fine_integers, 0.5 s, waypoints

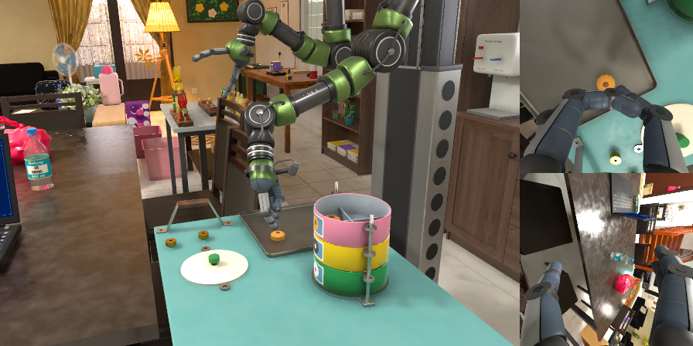R 475 -306 1146, 79 -17 -59, 58 -12 80, 126, tips 0 -75 146, 12 74 147, -12 74 147. L 564 183 856, -20 14 -97, 75 65 -6, 10, tips 0 21 146, 12 22 98, -12 -33 147. Base. Camera 1094 987 1288, -49 -81 -31, -85 53 -3
47536,-30585,114605,17981,14531,7333,12610,0,-7485,14559,1152,7368,14672,-1152,7368,14672,56430,18320,85578,-12128,-26341,-638,959,0,2127,14584,1151,2166,9767,-1152,-3250,14651,0,0,0

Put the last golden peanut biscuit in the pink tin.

47506,-30550,114620,17964,14532,7322,12610,0,-7483,14560,1151,7360,14675,-1152,7360,14675,55868,19211,83030,-12249,-26277,-630,904,0,2104,14579,1151,2160,9762,-1151,-3230,14637,0,-17,-2
